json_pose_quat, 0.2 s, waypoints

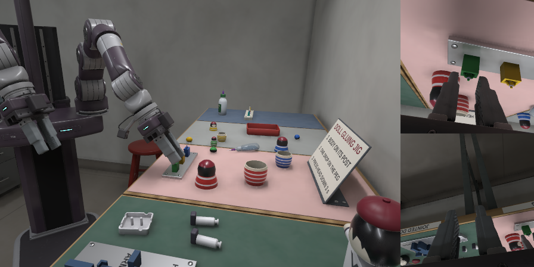R 534 0 101, 38 29 -88, -62 78 -2, 25. L 638 291 51, 42 41 -81, -71 71 -1, 25. Base. Camera 1230 -8 324, -81 51 -30, 53 85 1
{"right": {"position": [0.534, 0.000, 0.101], "rotation": [0.236, -0.321, 0.914, 0.075], "gripper": 0.025}, "left": {"position": [0.638, 0.291, 0.051], "rotation": [0.289, -0.367, 0.877, 0.114], "gripper": 0.025}, "base": [0.000, 0.000, 0.000]}

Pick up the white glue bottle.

{"left": {"position": [0.637, 0.290, 0.057]}}
